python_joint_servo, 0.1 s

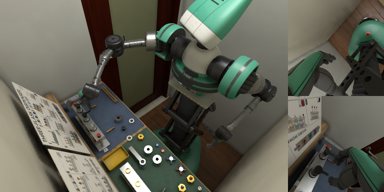R joints 90 42 -92 81 61 -113 130, 534 -315 1076, 1 -1 -100, -9 -100 1, 39, tips 15 20 124, 24 74 126, 7 73 125, -10 40 64, -22 40 56. L joints -57 17 9 136 -149 103 -89, 26 209 833, -37 -74 -56, 25 -66 71, 96, tips 15 12 123, 21 -106 124, 4 -106 125, -13 -107 122, -28 -104 102. Torso joints 367. Base. Camera 725 335 1846, -45 -48 -76, -72 69 0
right.servo_j([1.574, 0.724, -1.597, 1.412, 1.063, -1.970, 2.261])
right.gripper.move(0.039)
right.move_thumb(0.015, 0.020, 0.124)
right.move_index(0.024, 0.074, 0.126)
right.move_middle(0.007, 0.073, 0.125)
right.move_ring(-0.010, 0.040, 0.064)
right.move_little(-0.022, 0.040, 0.056)
left.servo_j([-0.994, 0.289, 0.163, 2.369, -2.597, 1.801, -1.546])
left.gripper.move(0.096)
left.move_thumb(0.015, 0.012, 0.123)
left.move_index(0.021, -0.106, 0.124)
left.move_middle(0.004, -0.106, 0.125)
left.move_ring(-0.013, -0.107, 0.122)
left.move_little(-0.028, -0.104, 0.102)
torso.move(0.367)
base.move(0.000, 0.000, 0.000)

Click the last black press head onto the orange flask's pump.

right.servo_j([1.685, 0.707, -1.741, 1.564, 1.177, -1.929, 2.327])
right.move_thumb(0.015, 0.019, 0.124)
right.move_index(0.024, 0.074, 0.125)
right.move_middle(0.006, 0.073, 0.125)
right.move_ring(-0.010, 0.040, 0.066)
right.move_little(-0.021, 0.040, 0.058)
left.servo_j([-0.993, 0.289, 0.162, 2.366, -2.598, 1.799, -1.546])
torso.move(0.368)
